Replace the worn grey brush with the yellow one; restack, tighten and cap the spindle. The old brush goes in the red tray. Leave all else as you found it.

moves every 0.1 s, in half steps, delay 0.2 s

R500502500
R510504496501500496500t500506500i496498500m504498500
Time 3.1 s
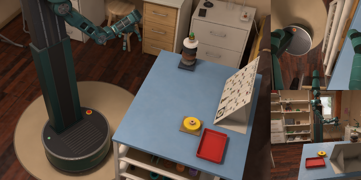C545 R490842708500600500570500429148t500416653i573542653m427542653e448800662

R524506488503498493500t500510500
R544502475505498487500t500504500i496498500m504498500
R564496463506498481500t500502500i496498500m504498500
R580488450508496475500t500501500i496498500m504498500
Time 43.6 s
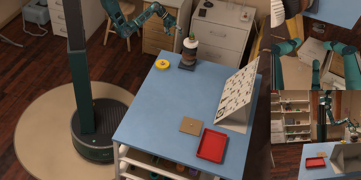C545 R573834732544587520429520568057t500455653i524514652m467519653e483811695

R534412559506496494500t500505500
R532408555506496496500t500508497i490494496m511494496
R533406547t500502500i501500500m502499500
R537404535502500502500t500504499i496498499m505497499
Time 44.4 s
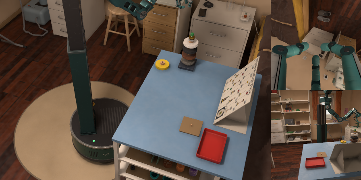C545 R591791749543587523429517568022t500477650i515508649m485509649e512786717

R533504393487522530500m495503502
R521520391487522530500t500500501
R511530392489520530500
R503534396491520528500
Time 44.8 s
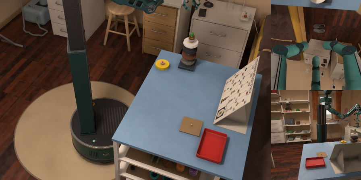C545 R597790728524597509437508578039t500472652i524514652m476514652e525776711

R497534406493518526500
R492532418493516524500
R492526438495512518500
R493518458496508512500
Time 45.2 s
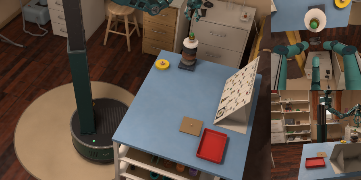C545 R597796709507600503446502584040t500472653i524514652m475514652e529774704

R497510480
hold
hold
R500502500
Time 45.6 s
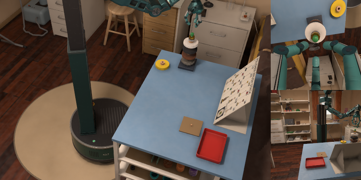C545 R596799701500600500451500587040t500472653i524514652m475514652e531773699

hold
R500506500500494500500
R500510500500484500500
R502514500500474500500
R502516500500468500500
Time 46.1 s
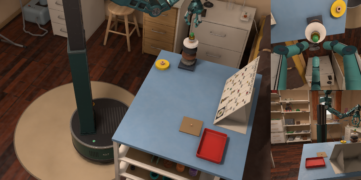C545 R596800701500600500448500585040t500472653i524514652m475514652e530775699

R502516500500464500500
R502516500500464500500
R502516500500464498500
R502518502502464498500
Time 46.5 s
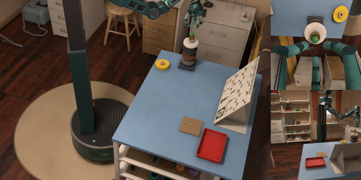C545 R596802701500600500428500570040t500472653i524514652m475514652e528779697

R502518502502464500500
R502518500500464500500
R502516500500466500500
R502518500500466500500
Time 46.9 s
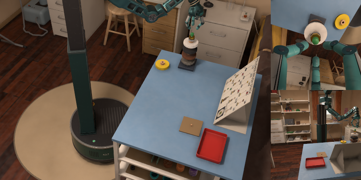C545 R596806701500600500412500548040t500472653i524514652m475514652e525783695

R504516500500468500500
R502514500500472500500
R500510500502480500500
R500506500
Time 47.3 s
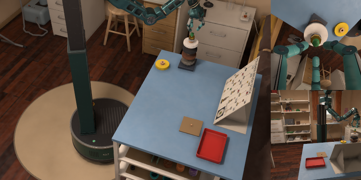C545 R597809701500600500403500524040t500472653i524514652m475514652e524785693

hold
hold
R500514502
R498528502
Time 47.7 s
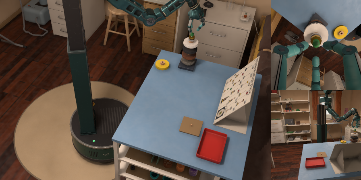C545 R597810701500600500402500518040t500472653i524514652m475514652e524786692

R498540502
R500544502
R500538500
R500528500
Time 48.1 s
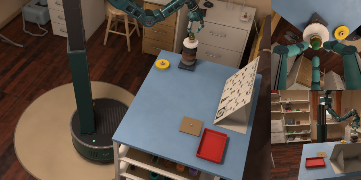C545 R597816702500600500402499518040t500472653i524514652m475514652e521789692

hold
hold
R500502500
hold
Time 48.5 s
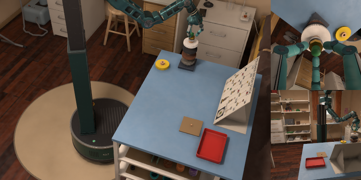C545 R597820702500600500402500518040t500472653i524514652m475514652e520790692

Rt500503500i498499500m502499500
Rt500509500i493496500m507496500
Rt500513500i490494500m510494500
Rt500513500i490494500m511494500
Rt500506500i494496500m507496500
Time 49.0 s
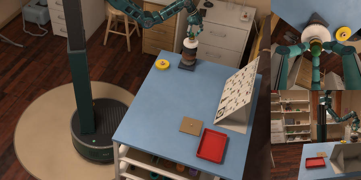C545 R597820702500600500402500518031t500477653i521512652m479512653e520790692

Rt500500499i499500500m502499500
Rt500512493i487492492m513492492
Rt500521488i476486484m524486483
Rt500524487i473484481m527485481
Rt500526485i470483478m529483478
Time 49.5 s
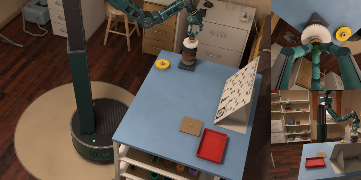C545 R597820702500600500402500518017t500484652i515509652m485508653e520790692

Rt500527484i469482476m530482476
Ri468481475
Rt500527483i468481474m532482475
R498496500i467481473m532481474
R498490500t500528483
R498482500t500529481i465480471m534481472
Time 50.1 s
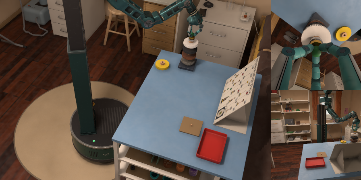C545 R597821702500600500402500518015t500486652i514508652m486508652e520790692

R498476500
R498476500
R492476506
R480478515
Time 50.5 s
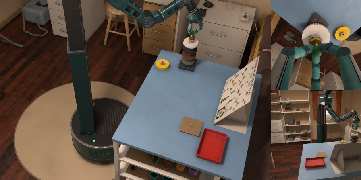C545 R597816702500600500402500518014t500486652i514508652m486508651e521788692

R457488531498504500500
R435506546498506500500
R420524556500506500500
R418542556500508502500
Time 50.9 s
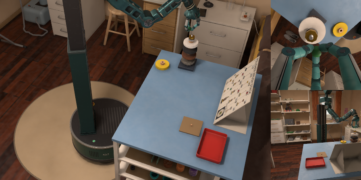C545 R588813708501600500402501521014t500486652i514508652m486508651e517792695

R433568546500508502500i465479470m534481471
R451590535500508502500
R467604525500508502500
R475610519500508500500
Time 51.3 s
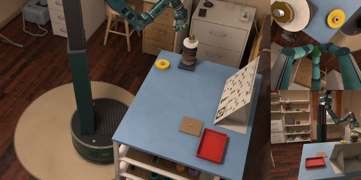C545 R573826718500600500404500526014t500486652i514508651m487508651e503802698

R476612515500508500500
R476610515500508500500
R478608515502506500500
R480608515502506498500
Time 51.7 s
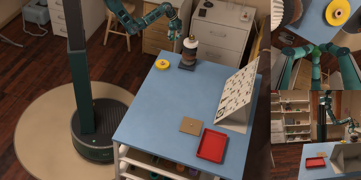C545 R567850722499600499405500532014t500486652i514508651m487508651e494807697

R484604512500506498500
R490600508
R496588504
R500574502
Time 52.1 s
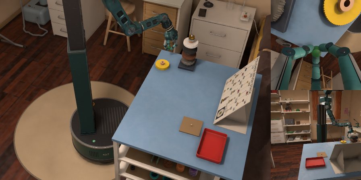C545 R564872724500600500407500536014t500486652i514508651m487508651e491808697

R500552500
R500532500
R500516500
R500508500
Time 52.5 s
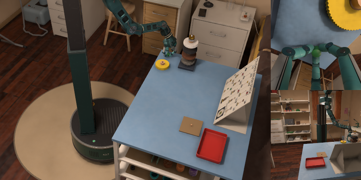C545 R564884724500600500407500536014t500486652i514508651m487508651e493807698

hold
hold
R502504502i465479470m534482472
hold
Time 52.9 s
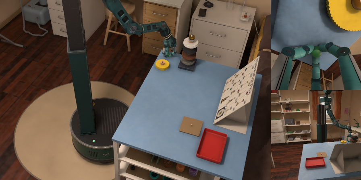C545 R564884724500600500407500536014t500486651i514508651m487508651e494807698

hold
Ri465479470m534482472
Ri465479469m534482472
Ri465479469m534482472
Ri465479469m534482472
Rt501528482i465479469m534482472
Rt501528482i465479469m534482472
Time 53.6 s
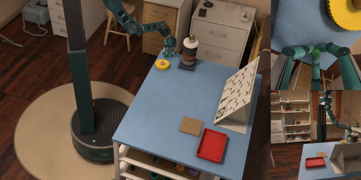C545 R564884725500600500407500536014t500486651i514508651m487508651e494807699

Rt500515492i480488487m519490488
R500508498t500501500i499500500m501500500
Rt500499500i501500500m499500500
Rt500499500i501501500m499500500
Rt500498499i501501499m499500499
Rt500498500i502501500m499501500
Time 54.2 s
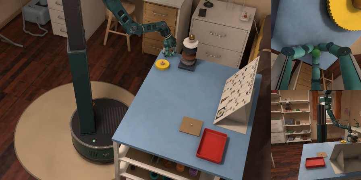C545 R564884725501600500406500535018t500484652i516509652m484509652e494807699

R500498498t500489500i508505500m492504500
R500478498t500481501i515509501m485509501
R502448500i513507501m487508501
R502426500500502500500t500492501i507504501m492504501
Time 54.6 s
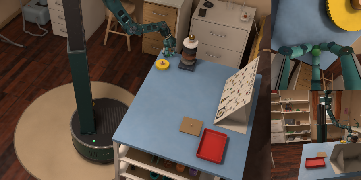C545 R564883724500600500407500536028t500478652i520512652m481511652e493807698

R506412496500506500500t500499500i501501500m498501500
R512404492500512502500
R518400489500518502500
R522398487500520502500
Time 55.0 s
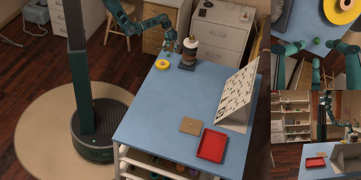C545 R565863723501600500408500540051t500466652i529517652m471517652e492808697

R524396487500522502500
R522396485498522500500
R522396485498522500500
R522396485500522502500
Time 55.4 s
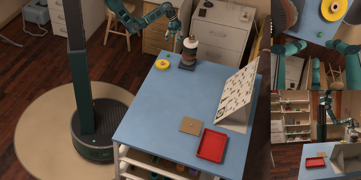C545 R570840720501600500416500554050t500467652i529517652m471517652e499804700

R529402483500526502500
R535416477500532502500
R539438473498534500500
R543462471498536500500
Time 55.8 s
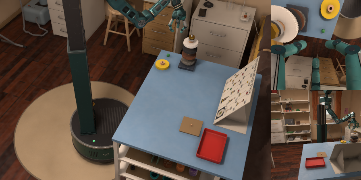C545 R575818716500600501428500570050t500467652i529517652m471517652e511795703

R543482471500536500500
R543492471500536500500
R543498471500538500500
R543500471500538500500
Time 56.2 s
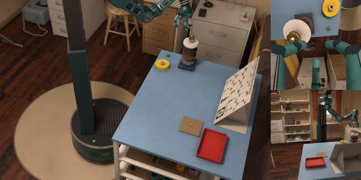C545 R585812710500600500450500587050t500467652i529517652m471517652e521785703

R543502471500536500500
R543502471500536500500
R535506477500528500500
R520514485500518498500
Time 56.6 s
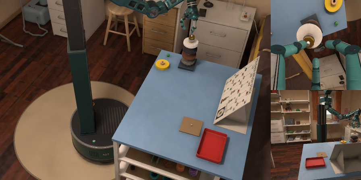C545 R594812704499600500476500597050t500467652i529517652m471517652e530774701

R508518492500508498500
hold
hold
hold
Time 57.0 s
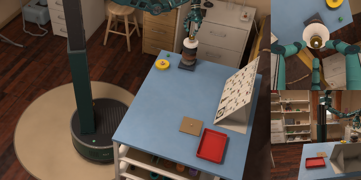C545 R597815701500600500485500599050t500467652i529517652m471517652e532771700

hold
R500516500500510500500
R500530500500522500500
R502540500500530500500
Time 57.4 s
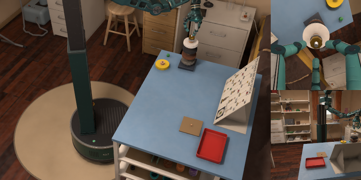C545 R597816701500600500487500599050t500467652i529517652m471517652e532771700

R502544502500532500500
R500538500500528500500
R500528500500520500500
R502516500500510500500
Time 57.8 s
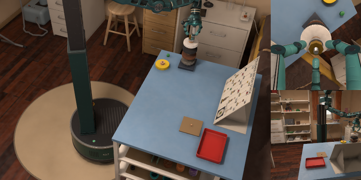C545 R597824702500600500510500600050t500467652i529517652m471517652e535765700

hold
hold
R500502500500500500500
hold
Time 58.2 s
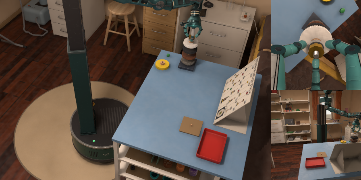C545 R597826702500600500514500599050t500467652i529517652m471517652e536762700

R502502500
hold
hold
Rt500502500i498499500m502499500
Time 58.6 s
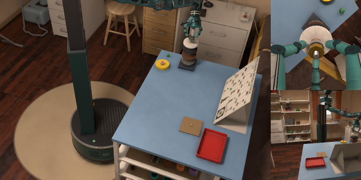C545 R597826701500600500514500599050t500467652i529517652m471517652e536763700

R502502500500498500500t500508500i493496500m507496500
Rt500511500i490494500m510494500
R500504502500494500500t500511500i490494500m510494500
R502504502500468500500t500503499i496498499m504497499
R500504500500438500500t500510495i486492492m515492492
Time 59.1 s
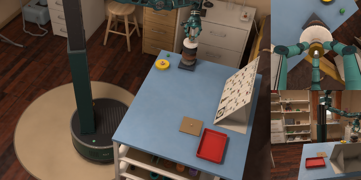C545 R597826701500600500512500599033t500476653i522513653m478513653e536764700

R500504500500422500500t500520489i474485483m526485483
R500502498500408500500t500526486i468481478m531482479
R500500498500396498500i469482479m529483480
R500500498500392498500t500519491i476486486m522487487
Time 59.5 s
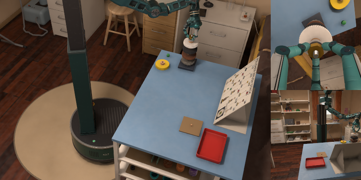C545 R597826702499600501457499590030t500477651i521512651m481511651e527779698

R500500498500390498500t500520490i476485485m523487486
R500500498500390500500t500523488i473484482m526485483
R502500496500400498500t500526486i470482479m529483480
R502500496500440498500i470482480
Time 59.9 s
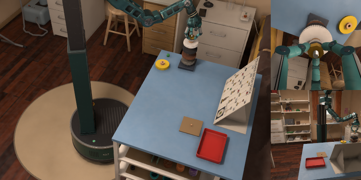C545 R597826702499600500405499530030t500477651i520512651m481511651e519791693

Ri470482480
Ri470482480
R504500498502500500500
hold
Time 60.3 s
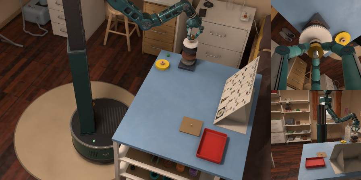C545 R596826702500600499400500504029t500477651i520512651m481511651e518792690

Ri471482480m528483481
R502502498500500500500i471481480m528483481
Ri471481480m528483481
Ri471481480m528483481
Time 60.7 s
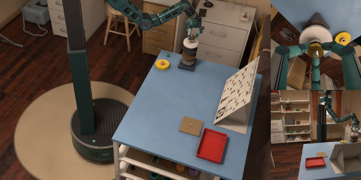C545 R596826702501600500400501503029t500477651i520512651m481511651e518793690

R502502498i471481480m528483481
Rt500521490i476484485m523486486
R502502498500502502500t500508497i490494496m510494496
R502500498500504502500t500499500i500500501m500500501
Rt500499500i501501500m499500500
R502502498500508500500t500498499i501501499m499501499
R502504498500544502500t500498500i501501499m499501499
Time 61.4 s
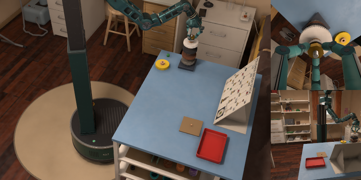C545 R596826702500600500400500504033t500475652i521512652m479512652e518792690

R500504500500586502500t500495500i504502500m496502499
R502502502500606500500t500495501i505503501m496503500
R502502502500610500500m495503501
R502502500500610500500i503502501m497502501
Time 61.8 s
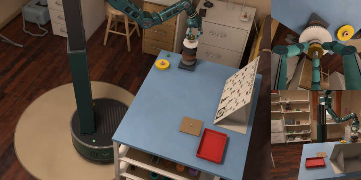C545 R597826701500600500411500545039t500471652i524514652m476514651e521788694

R500502500498608500500t500499500
R500502500498598500500t500499500
R502502502500582500500
R502502500500570500500
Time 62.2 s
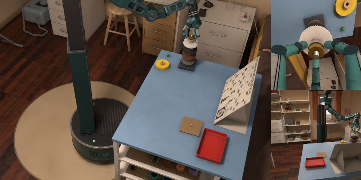C545 R597826701500600500472500596047t500469652i527516653m472516652e530775700

R500500500500544500500
R500500500500518502500
hold
hold
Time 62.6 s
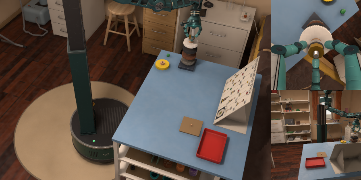C545 R597826702500600500514500599047t500468652i527516653m472516652e536762701

R500504500500498500500t500502500i498499500m502499500
R502504500t500507500i493496500m507496500
R502504500500498500500t500511500i489494500m510494500
R502502500500492500500t500503500i498499500m502499500
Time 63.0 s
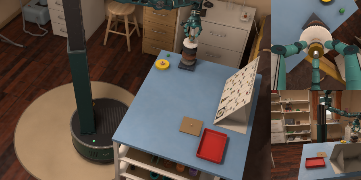C545 R596826701500600500514500599046t500469652i527515653m473516652e536762701

R502504500500466500500t500506498i491495496m509495496
R502504500500440500500t500515492i478488487m521488487
R500502500500424500500t500525487i468481478m531482479
R500500498500408500500t500522489i471483482m527485484
